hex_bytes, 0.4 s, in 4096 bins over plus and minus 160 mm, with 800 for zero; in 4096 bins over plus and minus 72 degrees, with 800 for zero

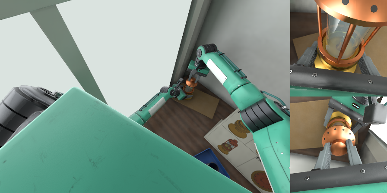R 300 613 516, 0 100 0, -89 0 46, 31. L 301 746 517, 79 49 36, 42 0 -91, 76. Base. Camera 792, 0 84 54, 100 0 0

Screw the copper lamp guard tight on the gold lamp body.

7FB8038107FE7FE961952800800800800800800648800800800
